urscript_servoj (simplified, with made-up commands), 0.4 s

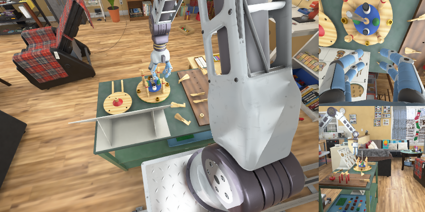R joints -5 37 104 0 44 87, 763 46 220, -8 0 -100, 13 -99 -1, 38, tips 18 -27 147, 18 27 147, -18 27 147, -18 -27 147. Torso joints 504. Base. Camera 230 174 704, 55 -13 -82, -22 -98 0
servoj([-0.0851, 0.6470, 1.8144, 0.0049, 0.7621, 1.5170])
rq_move(178)
set_thumb([0.018, -0.027, 0.147])
set_index([0.018, 0.027, 0.147])
set_middle([-0.018, 0.027, 0.147])
set_ring([-0.018, -0.027, 0.147])
set_torso([0.504])
set_base([0.000, 0.000, 0.0000])

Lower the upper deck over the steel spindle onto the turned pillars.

servoj([-0.1321, 0.6721, 1.6643, 0.0324, 0.8843, 1.7818])
rq_move(176)
set_ring([-0.018, -0.028, 0.147])
